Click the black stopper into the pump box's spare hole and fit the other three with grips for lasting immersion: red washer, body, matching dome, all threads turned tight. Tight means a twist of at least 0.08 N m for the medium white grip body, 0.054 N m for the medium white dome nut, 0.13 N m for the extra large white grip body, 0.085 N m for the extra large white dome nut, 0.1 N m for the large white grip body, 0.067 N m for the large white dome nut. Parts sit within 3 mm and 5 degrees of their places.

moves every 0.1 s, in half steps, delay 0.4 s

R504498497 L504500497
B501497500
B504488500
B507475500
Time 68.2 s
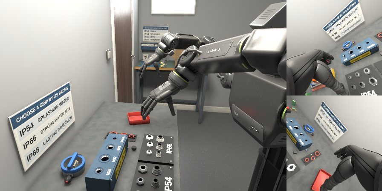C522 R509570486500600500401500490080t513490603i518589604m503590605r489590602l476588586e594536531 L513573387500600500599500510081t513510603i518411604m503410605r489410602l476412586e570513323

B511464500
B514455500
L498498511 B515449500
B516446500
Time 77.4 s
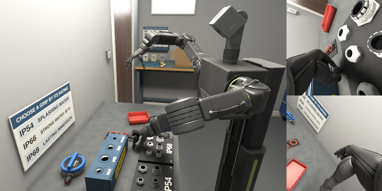C522 R489570534500600500401500490080t513490603i518589604m503590605r489590602l476588586e574536579 L491644441454587480539500408010t513477604i514445605m505463559r492466552l483467548e530563366

L413444480500470500500e498460521
L400462476500472502500m500499498r500499498l500499498e493478526
L402480475500472502500
L421496480500470502500
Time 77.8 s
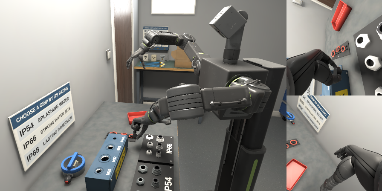C522 R490570534500600500401500490080t513490603i518589604m503590605r489590602l476588586e574536579 L491629442458587473554500416010t513477604i514445605m505463556r492467550l482467546e530553369

L444506484500470502500
L470510491500470502500t502488497r499499500l500499499
L487510494500472502500
hold
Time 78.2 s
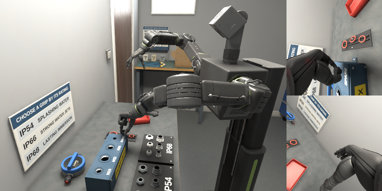C522 R489570534500600500401500490080t513490603i518589604m503590605r489590602l476588586e574536579 L473622438464587465569500428011t512477604i514445605m505462553r492466548l482466543e528548374

L500502498500490500500
Lr500499499
hold
hold
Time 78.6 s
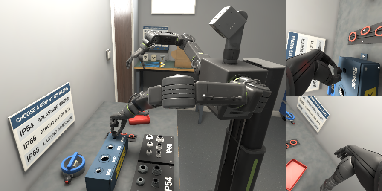C522 R489570534500600500401500490080t513490603i518589604m503590605r489590602l476588586e574536579 L468624436471587460581500441011t513477604i514444605m505462553r491465548l482465543e526551378

L502508500
L502516502
L502520502498500500500
L502516500
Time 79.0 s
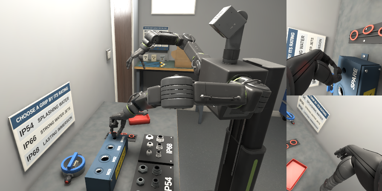C522 R489570534500600500401500490080t513490603i518589604m503590605r489590602l476588586e574536579 L467624436472587459583500444011t513477604i514444605m505462553r491464547l482465542e526551378

L502514498
L502510498e499500504
hold
hold
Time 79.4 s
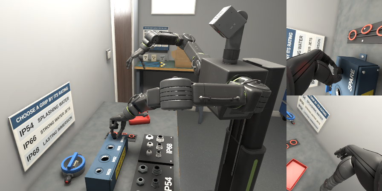C522 R489570534500600500401500490080t513490603i518589604m503590605r489590602l476588586e574536579 L467627437472587458583500444011t513477604i514444605m505462553r491464547l482465542e525553379

hold
hold
hold
L502500498500502500500t500494499i500506499
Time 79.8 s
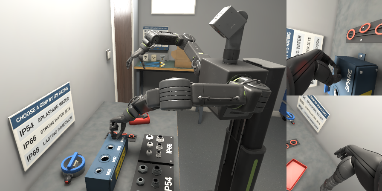C522 R490570534500600500401500490080t513490603i518589604m503590605r489590602l476588586e574536579 L467628436472586458583500444011t513477604i513445605m505462553r491464547l482465542e525553380

L502500500500504498500t499500500i500501500
L502500498500506498500t500501500i500499500
L502500498499506496500t500501500i500498500
L501496496510504490500t501501500i501497500
L499492494523502483500t501502500i501496500
L499488492532500478500t500503500i501495500
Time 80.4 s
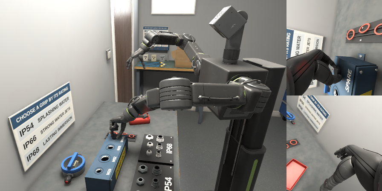C522 R489570534500600500401500490080t513490603i518589604m503590605r489590602l476588586e574536579 L467628437472587459582499442012t513478605i513444606m505462553r491464547l482465542e525553380

L499486492534500477500i500497500m500501502r500500501l500500501
L499486492536500475500m500500505r500502505l500501502
L499486492536500477500i499500500m500500505r500501504l501502505
L499486492536498477500m500500505r500502504l500501503
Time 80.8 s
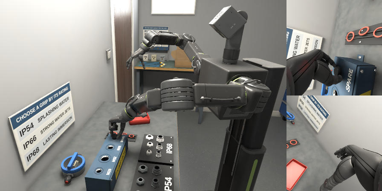C522 R489570534500600500401500490080t513490603i518589604m503590605r489590602l476588586e574536579 L467628436477591466580498440016t513480605i514441605m505462553r491464547l482465542e526553377

L499486494534500477500m500500505r500500504
L499490494524500485500m500501504r500500504l500500501
Ll500500502e501502496
L504498497504500497500
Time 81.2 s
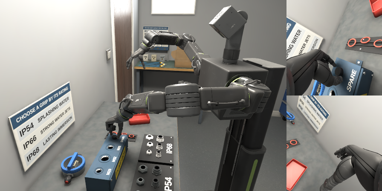C522 R489570534500600500401500490080t513490603i518589604m503590605r489590602l476588586e574536579 L467626436491599487580499440019t513482605i513439605m505463557r492466551l482467546e529554371

hold
Ll500500501
hold
Lt500497500i500503500l501501502
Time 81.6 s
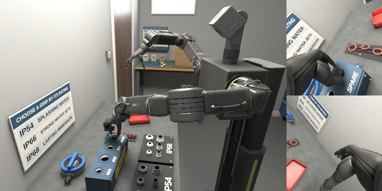C522 R489570534500600500401500490080t513490603i518589604m503590605r489590602l476588586e574536579 L467625436499600500580500440018t513482605i513439605m505464562r492466555l482467548e530555367

Lt500495500i500505500
Li500505500
L502498500t500495500i500505500
Lt499496500i500505500
Lt499496500i500505500
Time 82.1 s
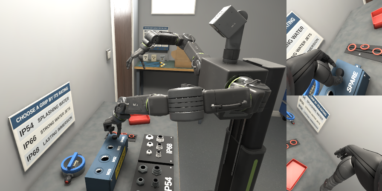C522 R489570534500600500401500490080t513490603i518589604m503590605r489590602l476588586e574536579 L467625436500600500580500440015t513480605i513441605m505464562r492466555l482467550e530554367

Lt499496500i500506500
Lt500495500i500506500
Lt500495500i500506500
Lt500495500i501506500
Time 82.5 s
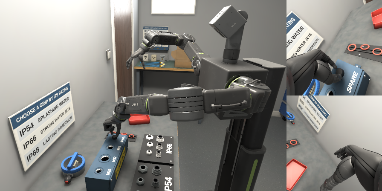C522 R489570534500600500401500490080t513490603i518589604m503590605r489590602l476588586e574536579 L467625436500600500580500440007t513475605i513447606m505464562r492466555l482467550e530554367

Lt500495500i501506499
L504504497t500495500
L504510497t500495500
L502514498t501496499i501505499
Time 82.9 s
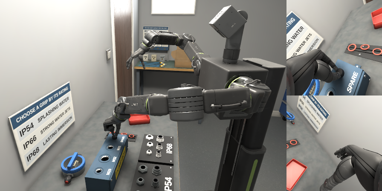C522 R489570534500600500401500490080t513490603i518589604m503590605r489590602l476588586e574536579 L467625436500600500580500440000t513470605i513453606m505464562r492466555l482467550e530554367

L502518498t501491497i502510497m500500498r500500498l500499498
L502522498t501487495i502514495m500500497l501500498
L500526498r500500498
L500528498t501490497i500507497m500500497r500500498l501500498
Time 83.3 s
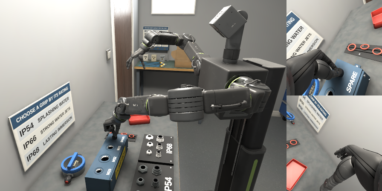C522 R490570534500600500401500490080t513490603i518589604m503590605r489590602l476588586e574536579 L467625436500600500580500440000t512466605i514456605m505464562r492466555l482467550e530555367

L498530498t501495499i498501499r500500498l500500498
Lt501497500i498499500m500499500r500500499l500499499
Lt502498500m500500502r500500501l500500501
Li500499500m500500503r500500502l500500502
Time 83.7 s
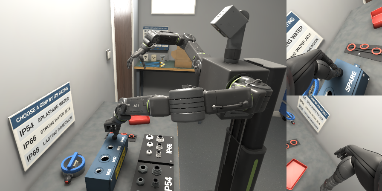C522 R490569534500600500401500490080t513490603i518589604m503590605r489590602l476588586e574536579 L467626436500600500580500440000t512466605i517460605m505464559r492466553l483467548e530556367

Lm500500503r500500503l500500503
Ll500500502
Lm500500502
hold
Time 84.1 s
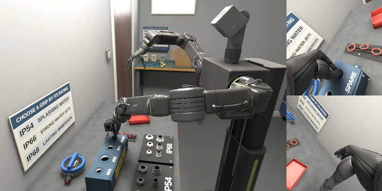C522 R490569534500600500401500490080t513490603i518589604m503590605r489590602l476588586e574536579 L467625436500600500580500440000t510466605i514458605m505464560r492466553l482467548e530556368

hold
L497496496
L497488496
L497472496t502497499
L504456497t501497499
L510460498i500499500
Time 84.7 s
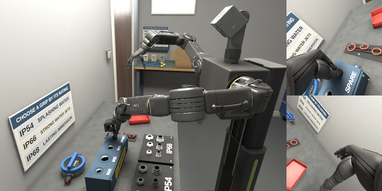C522 R490570534500600500401500490080t513490603i518589604m503590605r489590602l476588586e574536579 L467625436500600499580499440000t511466605i514458605m505464562r492466555l482467550e530556368

L508476499
hold
hold
hold
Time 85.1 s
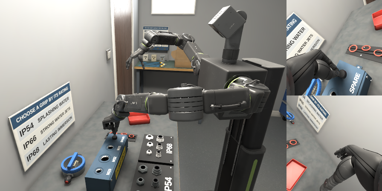C522 R489570534501600500401501490080t513490603i518589604m503590605r489590602l476588586e574536579 L466621436500600499580499440000t512467605i515458605m505464562r492466555l482467550e530554367

hold
hold
hold
L506500497
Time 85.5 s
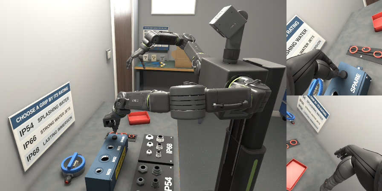C522 R489570534500600500401500490080t513490603i518589604m503590605r489590602l476588586e574536579 L467619436500600500580500440000t511467605i515458605m505464562r492466555l482467550e531553366

hold
hold
hold
hold
